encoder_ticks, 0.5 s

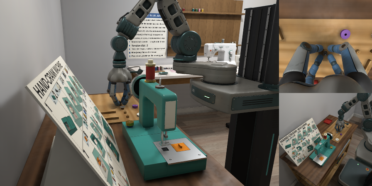R joints 47 -45 23 126 0 31 -47, 486 -133 30, 0 0 -100, 70 71 0, 27, tips 0 -23 158, 22 0 157, 0 23 158, -24 0 157. Torso joints 580. Base. Camera 657 812 324, -26 -93 -26, -96 27 0
2586,1532,2311,3482,2048,2399,1512,27,0,-23,158,22,0,157,0,23,158,-24,0,157,580,0,0,2048

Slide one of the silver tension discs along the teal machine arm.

2584,1533,2260,3479,2048,2452,1512,28,0,-24,158,24,0,157,0,23,158,-24,0,157,580,0,0,2048
